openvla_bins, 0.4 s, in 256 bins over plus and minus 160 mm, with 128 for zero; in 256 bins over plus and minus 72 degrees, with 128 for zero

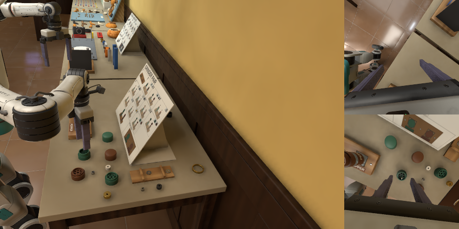R -339 101 963, -11 85 51, 60 47 -65, 63. L -603 -286 1346, -11 86 51, 51 -39 77, 128. Base. Camera 693, 11 -85 -51

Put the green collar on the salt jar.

127 137 132 128 128 128 125 128 128 128 128 128 128 255 128 128 128
